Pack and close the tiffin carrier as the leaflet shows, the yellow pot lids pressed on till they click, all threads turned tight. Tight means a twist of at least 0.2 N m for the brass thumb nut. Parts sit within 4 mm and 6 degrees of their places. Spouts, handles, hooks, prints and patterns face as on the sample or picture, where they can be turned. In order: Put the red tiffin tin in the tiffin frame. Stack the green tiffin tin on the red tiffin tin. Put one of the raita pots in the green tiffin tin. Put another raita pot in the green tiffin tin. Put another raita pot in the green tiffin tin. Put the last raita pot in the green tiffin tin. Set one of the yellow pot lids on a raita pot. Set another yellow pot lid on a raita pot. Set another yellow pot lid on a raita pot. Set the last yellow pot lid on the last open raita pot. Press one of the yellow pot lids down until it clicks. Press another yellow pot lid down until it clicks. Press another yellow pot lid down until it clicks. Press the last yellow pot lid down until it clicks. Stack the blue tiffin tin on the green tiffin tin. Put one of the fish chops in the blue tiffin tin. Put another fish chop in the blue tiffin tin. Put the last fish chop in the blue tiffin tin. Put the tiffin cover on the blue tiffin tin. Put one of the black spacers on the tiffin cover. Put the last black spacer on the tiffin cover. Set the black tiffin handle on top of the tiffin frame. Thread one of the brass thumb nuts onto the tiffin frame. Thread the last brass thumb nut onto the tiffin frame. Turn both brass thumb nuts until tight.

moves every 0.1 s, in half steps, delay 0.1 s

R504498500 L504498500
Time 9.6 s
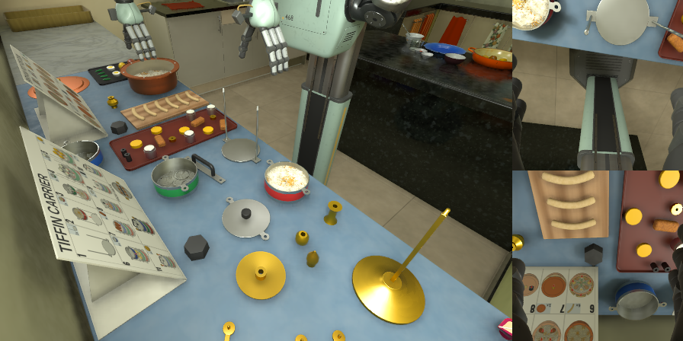C542 R399571498500600500569499428126t500425645i523574647m500574647r477574647e440483560 L506558439500600500432500573126t500576645i523426647m500426647r477426647e571472403

Lt500502499i500498499m500498499r500498499
Lt500510494i500490495m500490495r500490495
L503500501t500519488i500480489m500480489r500480489
Lt500524482i500475484m500475484r500475484
Lt500520483i500480486m500480486r500480486
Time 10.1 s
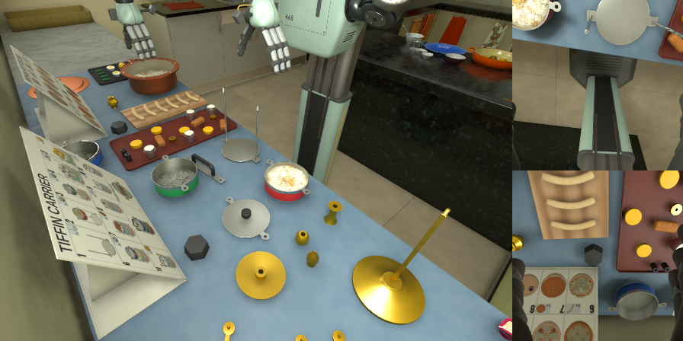C542 R400572498501600500569499428126t500425645i523574647m500574647r477574647e440483560 L506558439500600500432500573126t500586639i523414640m500414640r477414640e571472403

Lt500513488
hold
hold
hold
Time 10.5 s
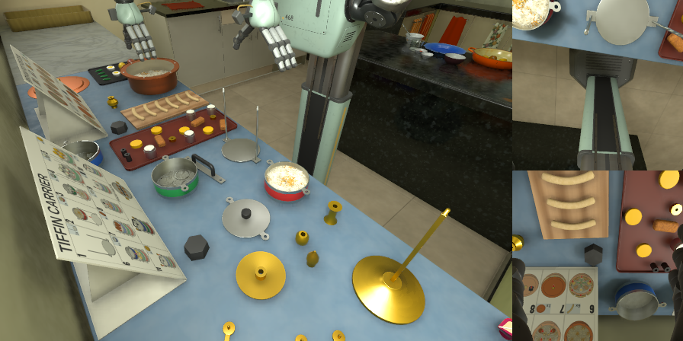C542 R399572498501600500569499428126t500425645i523574647m500574647r477574647e440483560 L506558439500600500432500573126t500602625i523398629m500398629r477398629e571472403

R503492501 L504492500
R503478501e499482494 L504478500e498482501
R503462501e499464494 L503462501e497466499
R504452500e499456494 L503454501e497458499
R504452500e499458494 L504456500e498458501
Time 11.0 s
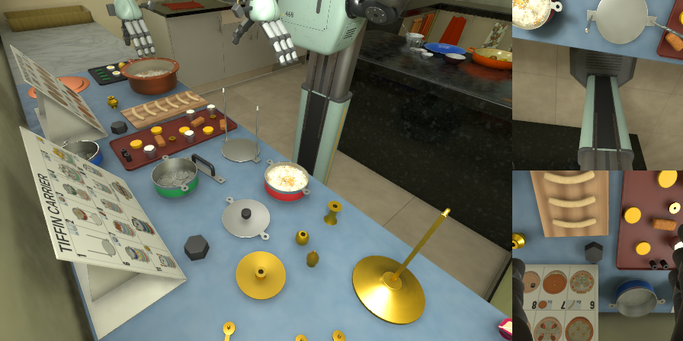C542 R399567498500600500569499428126t500425645i523574647m500574647r477574647e440479560 L506554439500600500432500573126t500602625i523398629m500398629r477398629e571468403

R504460500e498462492 L504462500e497462499
R504476500e496472493 L503476501e494474497
hold
hold
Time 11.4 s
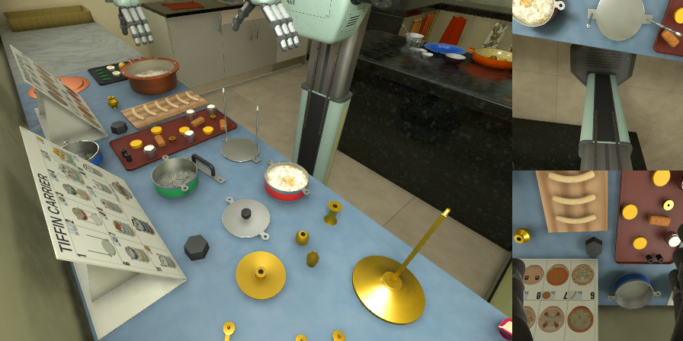C542 R400559498500600500569499428126t500425645i523574647m500574647r477574647e440471560 L506546439500600500432500573126t500602625i523398629m500398629r477398629e571460403

hold
R503494501
hold
L507502496t500497503i500503502m500503502r500503502
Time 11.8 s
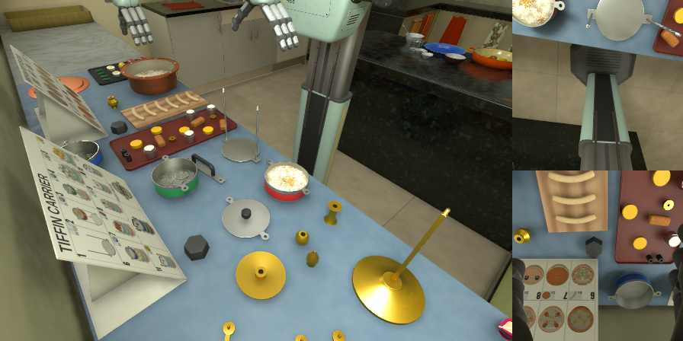C542 R399559498501600500569499428126t500425645i523574647m500574647r477574647e440470560 L506546439500600500432500573126t500602625i523398629m500398629r477398629e571460403

L510510485t500494506i500507504m500507504r500507504e513494502
L518524470500494500500t500491508i500511506m500511506r500511506e523496497
L527540452500486500500t500488510i500512507m500512507r500512507e526516477
L535554438500478500500t500488510i500511508m500511508r500511508e529534462
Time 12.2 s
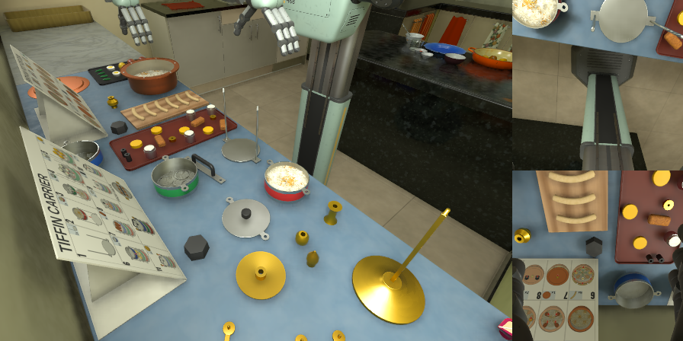C542 R399559499501600500569499428126t500425645i523574647m500574647r477574647e440471560 L508549436500600500430500572126t500598629i523405633m500405633r477405633e574459402

L538564430500472500500t500497502i500502501m500502501r500502501e532544458
L538566430500468500500t500485508i500509505m500509505r500509505e534544462
L537568433500468500500t500498501i500502501m500502501r500502501
L536570436498468501500t500496502i500502501m500502501r500502501
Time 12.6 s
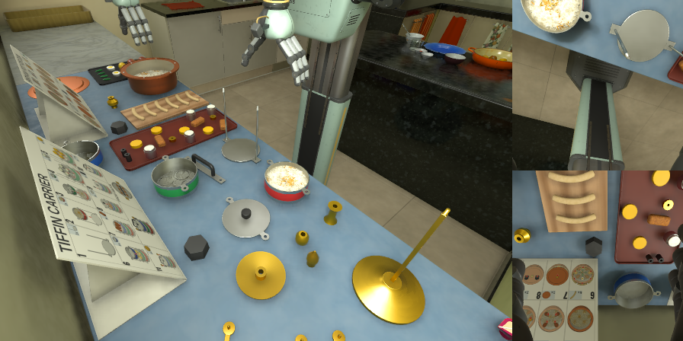C542 R399559498501600500569499428126t500425645i523574647m500574647r477574647e440471560 L515562421500600500417500556126t500589636i523413638m500413638r477413638e581468394

L535574438498468501500t500482508i500509504m500509504r500509504
R503498501 L534576441498470501500t500502500i500500501m500500501r500500501
L533578442498470501500t500501500i500500501m500500501r500500501
L529582444500468500500t500486505i500508504m500508504r500508504
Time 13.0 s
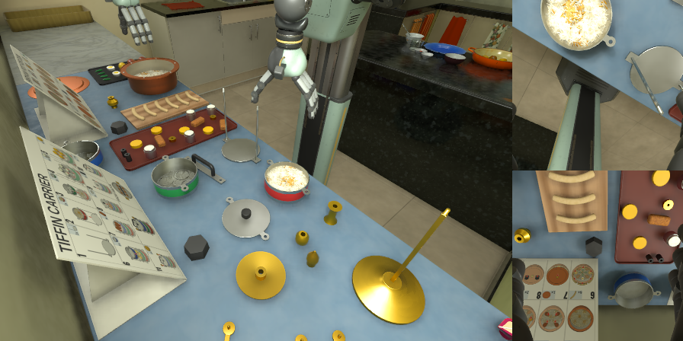C542 R399559498500600500569499428126t500425645i523574647m500574647r477574647e440471560 L523581405500600500405500532126t500580642i523419642m500419642r477419642e590482385

L527586449500468500500t500504498i500499499m500499499r500499499
L525586457497468499500i500498499m500498499r500498499
L520586465498470501500e505566484
L515582474498476501500e505578484
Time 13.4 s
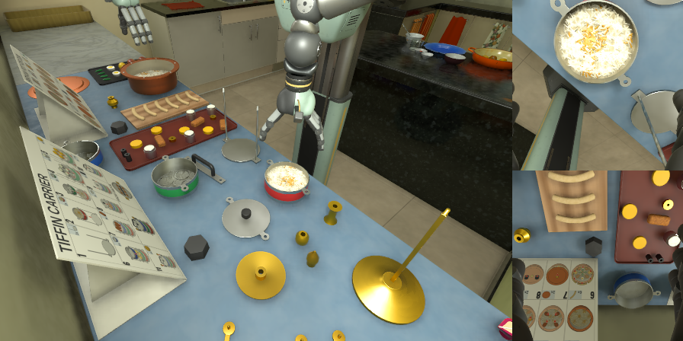C542 R399559498500600500569499428126t500425645i523574647m500574647r477574647e440471560 L527598395500600500401500511126t500580642i523419642m500419642r477419642e592492382

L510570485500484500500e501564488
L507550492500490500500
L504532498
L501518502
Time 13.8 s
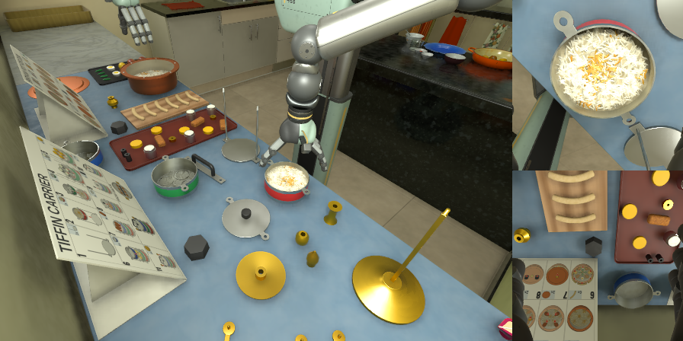C542 R400559498500600500569500428126t500425645i523574647m500574647r477574647e440470560 L530613391500600500400500497126t500585639i523417641m500417641r477417641e593504380

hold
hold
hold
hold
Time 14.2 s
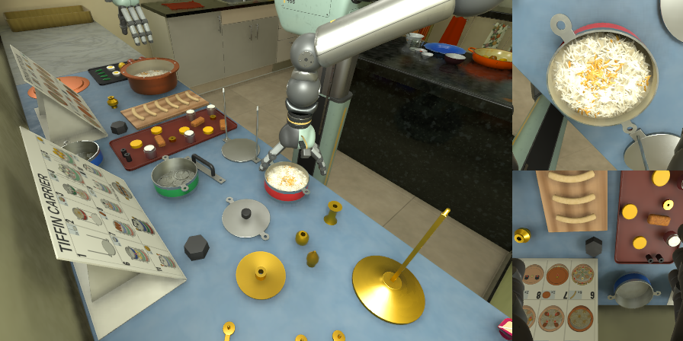C542 R399559498501600500569499428126t500425645i523574647m500574647r477574647e440470560 L529616391500600500400500497126t500585639i523417641m500417641r477417641e592506380

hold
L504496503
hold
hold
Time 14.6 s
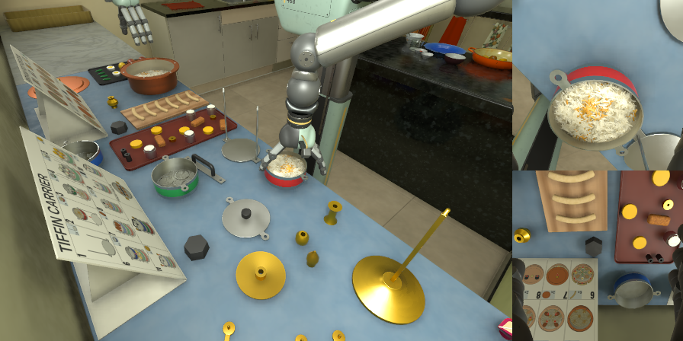C542 R399559498500600500569499428126t500425645i523574647m500574647r477574647e440470560 L530616391500600500400500497126t500585639i523417641m500417641r477417641e592506380

hold
L501488511
L500476525
L498464544498498501500
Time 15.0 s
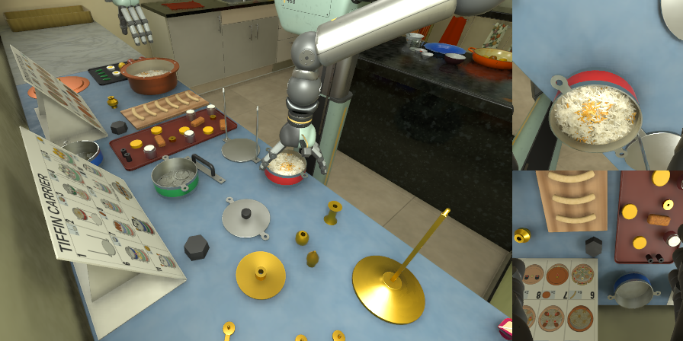C542 R399559498500600500569499428126t500425645i523574647m500574647r477574647e440470560 L530615392500600500400500497126t500585639i523417641m500417641r477417641e593505380

L498462560
L498476560500498500500
L499496550
L500522534502498499500
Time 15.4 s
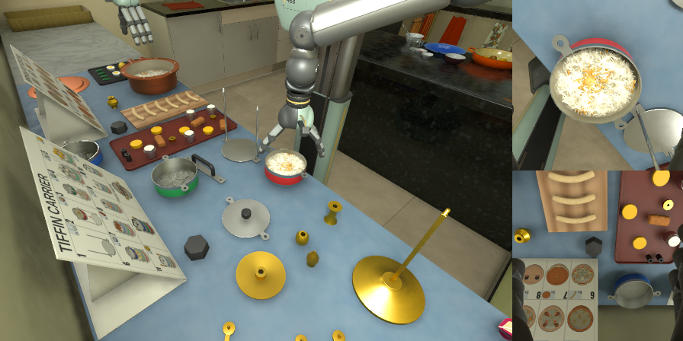C542 R400559498500600500569499428126t500425645i523574647m500574647r477574647e440470560 L529608403499600499400499496126t500585639i523417641m500417641r477417641e591503380

L500540521
L501538511500498500500
L503526505
hold
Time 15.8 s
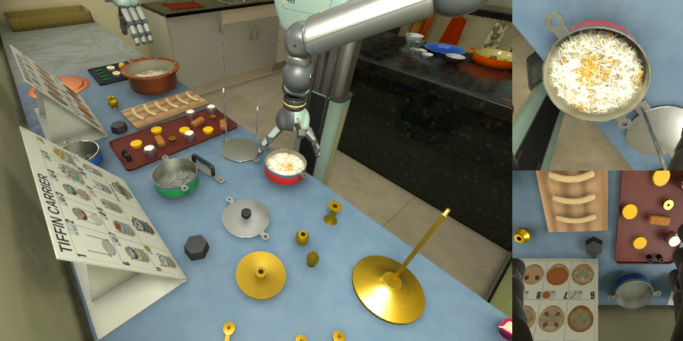C542 R399559498501600500569499428126t500425645i523574647m500574647r477574647e440470560 L528615408500600500400500495126t500585639i523417641m500417641r477417641e586507380

hold
hold
hold
L501506506e489498501
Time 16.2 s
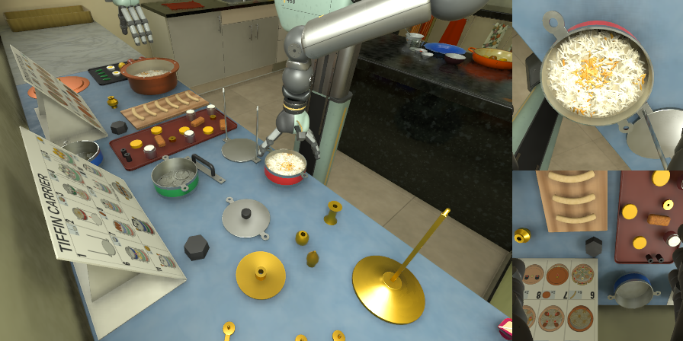C542 R400559498500600500569499428126t500425645i523574647m500574647r477574647e440470560 L529616408500600499400500494126t500585639i523417641m500417641r477417641e586508380

L501516515
L501530522
L500540525
L500540518501498502500
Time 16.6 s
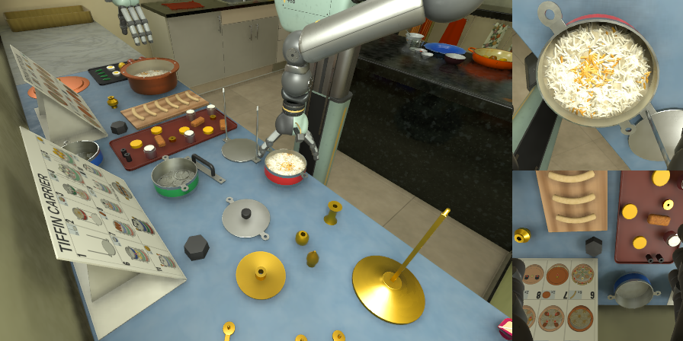C542 R399559498500600500569499428126t500425645i523574647m500574647r477574647e440470560 L528621412500600500400500495126t500585639i523417641m500417641r477417641e582511380

L502536508
L504526503
L505516502
L503508501
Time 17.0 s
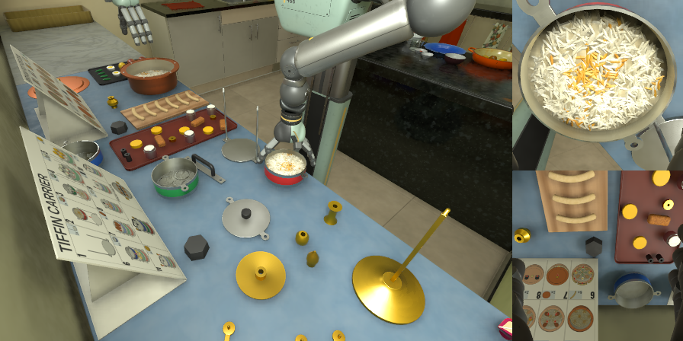C542 R399559498501600500569499428126t500425645i523574647m500574647r477574647e440470560 L528628413500600500400500494126t500585639i523417641m500417641r477417641e581515380

hold
hold
hold
Lt500495503i500503502m500503502r500503502
Lt500492505i500507504m500507504r500507504
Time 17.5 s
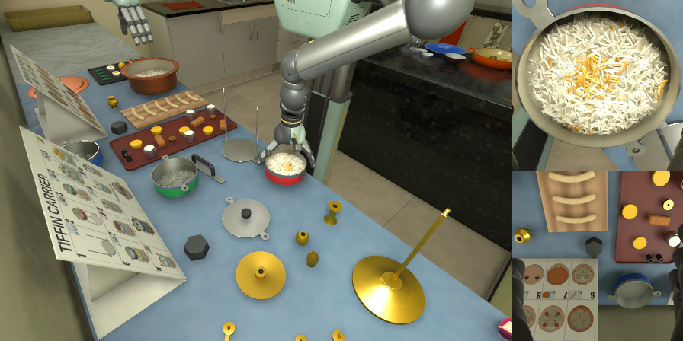C542 R399559498501600500569499428126t500425645i523574647m500574647r477574647e440470560 L528629413499600500400499494126t500585639i523417641m500417641r477417641e580515380

Lt500488505i500510505m500510505r500510505
Lt500488504i500512504m500512504r500512504
Lt500493502i500501500m500501500r500501500
Lt500498502i500499500m500499500r500499500
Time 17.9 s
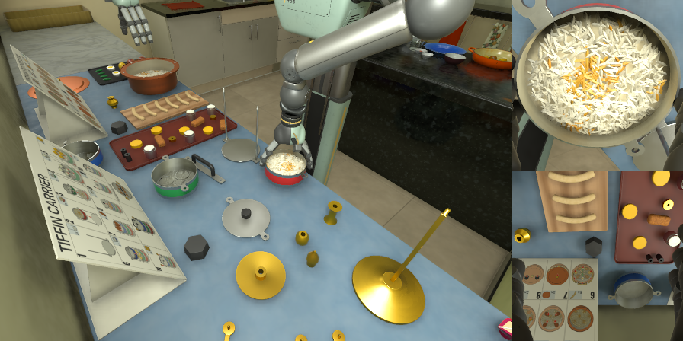C542 R399559498501600500569499428126t500425645i523574647m500574647r477574647e440470560 L528629413499600500400499494126t500575644i523427646m500425645r477427646e580515380

Lt500488504i500502501m500505502r500502501
Lt500479507i500509504m500513505r500510504
L503494501t500478506m500511504
L503488501t500474506i500515505m500519506r500516505
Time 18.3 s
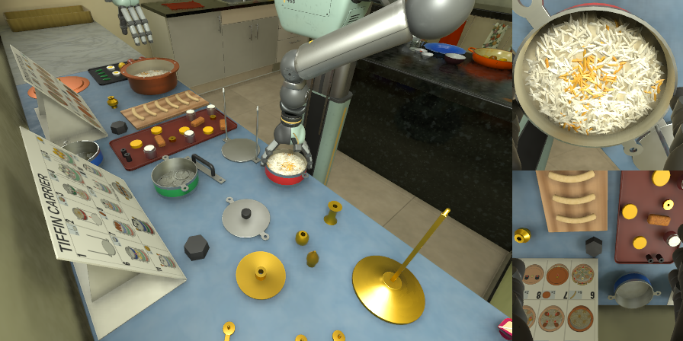C542 R399559498501600500569499428126t500425645i523574647m500574647r477574647e440470560 L528629413499600500400499494126t500573645i523427646m500424645r477426646e581515380

L500472500r500515505
L497452499i500514504m500519506
L488430490i500512504m500518506
L474416480e496444505
